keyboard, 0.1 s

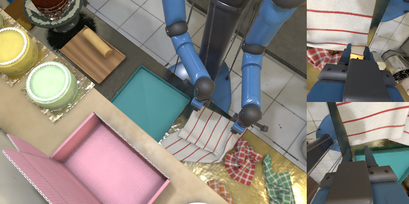R 148 1178 391, -1 100 1, -54 0 -84, 40. L 327 1215 288, 0 100 0, 60 0 80, 40. Base. Camera 2078, -5 94 33, 100 5 0

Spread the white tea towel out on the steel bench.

R> d8 f13 s5 L> f6
